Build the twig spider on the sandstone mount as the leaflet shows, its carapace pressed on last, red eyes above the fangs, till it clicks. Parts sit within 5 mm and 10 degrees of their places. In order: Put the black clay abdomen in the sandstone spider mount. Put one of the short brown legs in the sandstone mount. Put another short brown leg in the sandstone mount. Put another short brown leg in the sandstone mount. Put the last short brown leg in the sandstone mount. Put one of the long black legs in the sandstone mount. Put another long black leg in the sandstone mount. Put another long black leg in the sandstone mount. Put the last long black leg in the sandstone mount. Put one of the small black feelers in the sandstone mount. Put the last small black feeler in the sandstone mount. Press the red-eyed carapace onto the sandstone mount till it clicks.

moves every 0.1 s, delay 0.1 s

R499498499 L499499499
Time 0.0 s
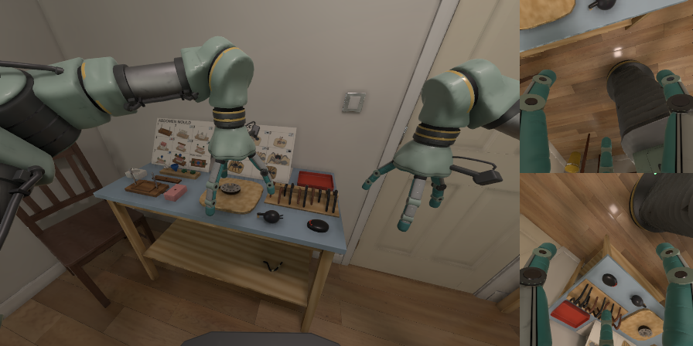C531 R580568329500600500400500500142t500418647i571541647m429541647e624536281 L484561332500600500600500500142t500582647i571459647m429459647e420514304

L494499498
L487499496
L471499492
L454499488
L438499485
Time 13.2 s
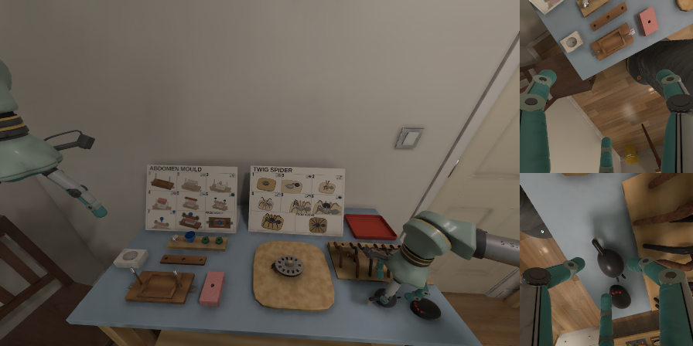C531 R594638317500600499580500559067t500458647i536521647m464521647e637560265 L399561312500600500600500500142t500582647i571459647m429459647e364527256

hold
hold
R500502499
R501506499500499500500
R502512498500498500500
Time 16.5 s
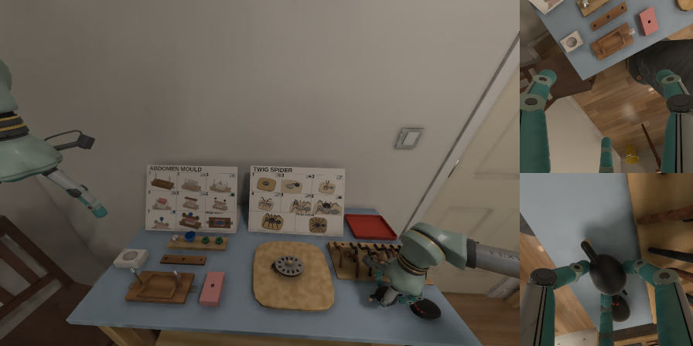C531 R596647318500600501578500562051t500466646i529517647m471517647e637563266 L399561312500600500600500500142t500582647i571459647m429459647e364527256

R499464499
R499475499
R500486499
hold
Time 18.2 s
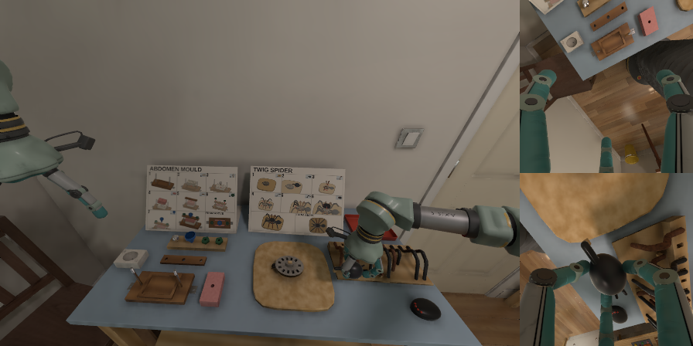C531 R568634331501600500585500553051t500466646i529517647m471517647e622558290 L399561312500600500600500500142t500582647i571459647m429459647e364527256

R456513520500505500500
R470519513501504500500
R485518506
R494511501
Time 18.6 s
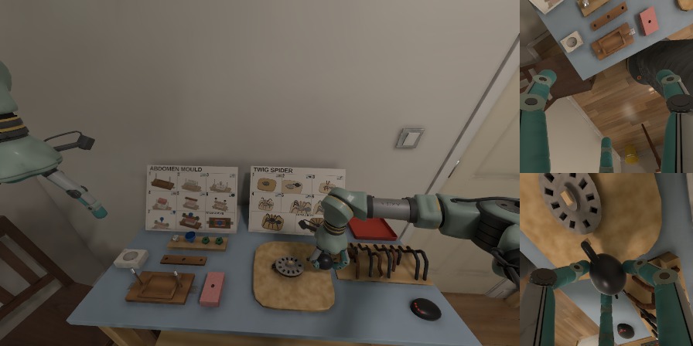C531 R551638338501600499589499546051t500466646i529517647m471517647e608561303 L399561312500600500600500500142t500582647i571459647m429459647e364527256

hold
hold
R501499499
hold
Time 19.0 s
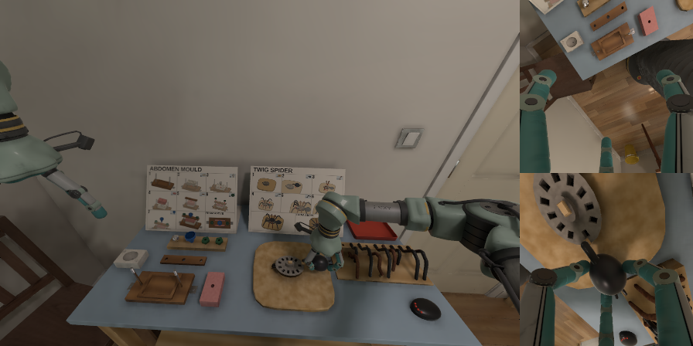C531 R549641339501600500589499545051t500466646i529517647m471517647e606563304 L399561312500600500600500500142t500582647i571459647m429459647e364527256

hold
hold
R502499499
hold
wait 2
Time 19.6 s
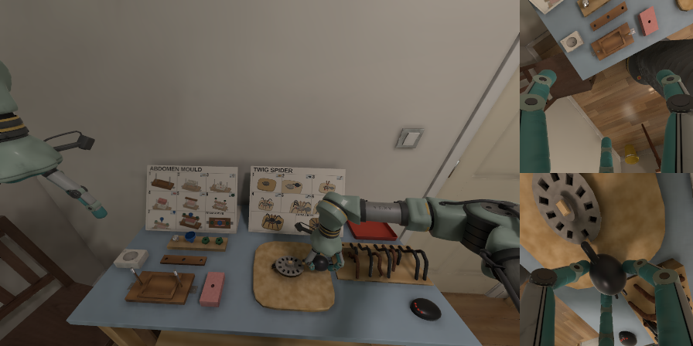C531 R549641339501600500589499545051t500466646i529517647m471517647e607563304 L399561312500600500600500500142t500582647i571459647m429459647e364527256

R499500499
R497501500500500501500
R495503500
R494504500
R495503499
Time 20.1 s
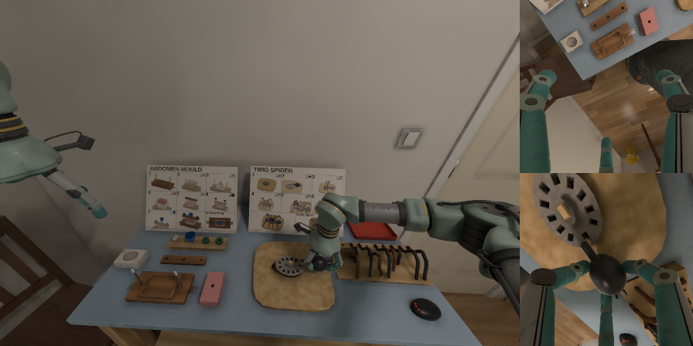C531 R548642339500600500589500545051t500466646i529517647m471517647e606564304 L399561312500600500600500500142t500582647i571459647m429459647e364527256

R497502499
R499504499i492494497m508497497
R501506498
R501507498
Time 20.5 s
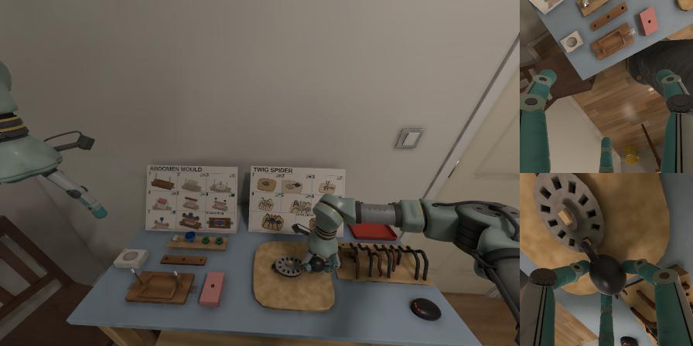C531 R547644339500600500589500545051t500466647i529516647m471517646e605565305 L399561312500600500600500500142t500582647i571459647m429459647e364527256

R501505499
hold
hold
R501499499
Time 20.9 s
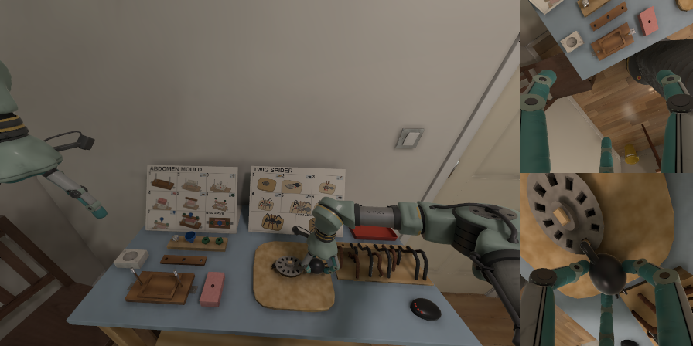C531 R547646339500600500589500545051t500466647i529516647m472517646e605567305 L399561312500600500600500500142t500582647i571459647m429459647e364527256

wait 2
R500500499500500499500
R500501499500500498500i492496498m506497499
R500502498500501497500
R500502499500501497500t500505499i494497498m505497499
Rt500501499i498499499m502499499
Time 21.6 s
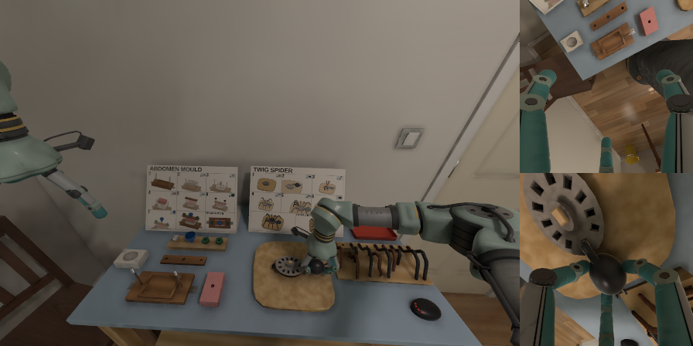C531 R546646339502600500589498545051t500466646i529516647m472517646e604567306 L399561312500600500600500500142t500582647i571459647m429459647e364527256

R501500499t500499500i501500500m500500499
Rt500497500i502500500m498501499
Rt500496500i503501500m497502500
Rt500496500i504502500m496502500
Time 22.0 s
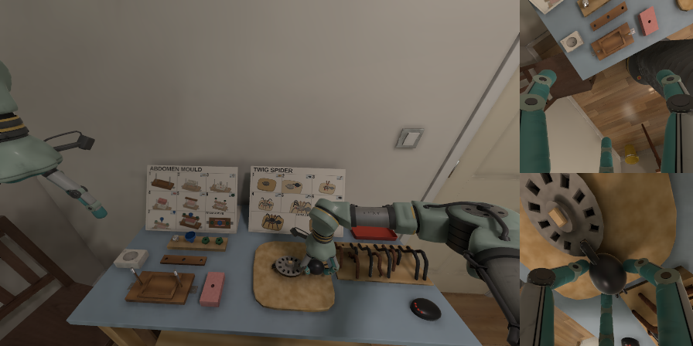C531 R547647339504600500589497545054t500464646i531517647m470517646e603567306 L399561312500600500600500500142t500582647i571459647m429459647e364527256

Rt500496500i504503500m496502501
hold
R501497499m498501500
R501489499m498501500
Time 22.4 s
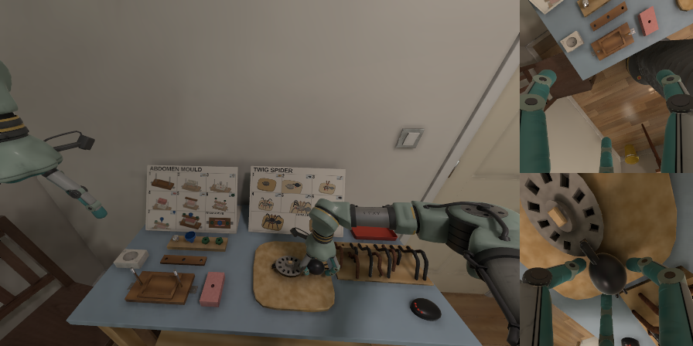C531 R547647339504600500589497545063t500460646i535520647m466519647e603567306 L399561312500600500600500500142t500582647i571459647m429459647e364527256

R504478499500501500500t500504500i496498500m504498500
R514467501501505501500t500512500i489494500m510494500
R529462502503511502500
R550469505505519503500t500512500i489494500m510494500
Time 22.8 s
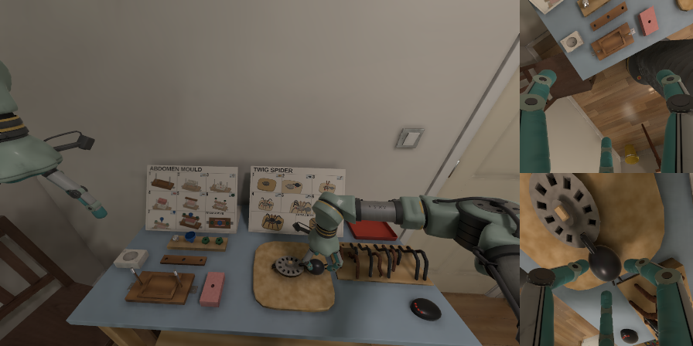C531 R549639340503600500591497542050t500467646i529517647m471517647e605563305 L399561312500600500600500500142t500582647i571459647m429459647e364527256

R567480507507525504500t500511500i490494500m510494500
R576489507508529504500t500503499i496498498m504498499
R574492507508528503500t500502500i497499500m502499500
R558494505507523502500t500501499i498499499m502499499
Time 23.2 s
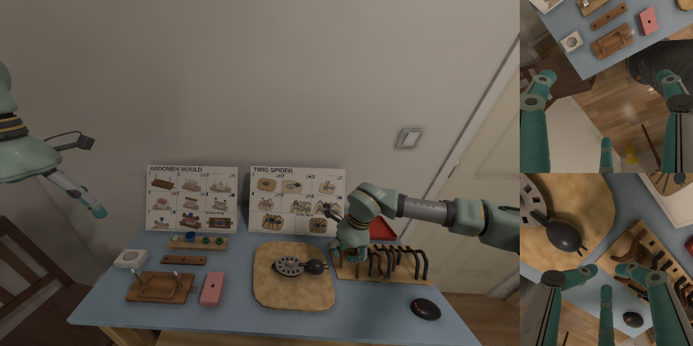C531 R571632343500600508599499513029t500477646i520511646m480511646e620560292 L399561312500600500600500500142t500582647i571459647m429459647e364527256

R540496504505515501500t500506499i494496498m506496498
R520498502503508500500t500501500i500499500m501500500
R508498501t500501500i497498499m502499499
Rt500500501i501501501m500500501
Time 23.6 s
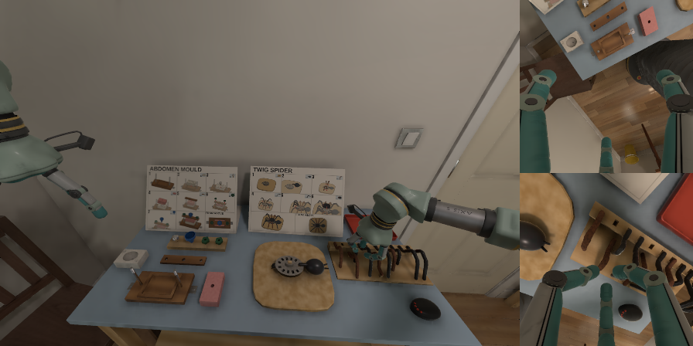C531 R585632345500599513600500495023t500480646i517509645m483510645e628560282 L399561312500600500600500500142t500582647i571459647m429459647e364527256

R500499499500500500500t500501500i498499500m501499500
Rt500504498i495497498m505497498
Rt500501500i500500501m500500501
R500502498
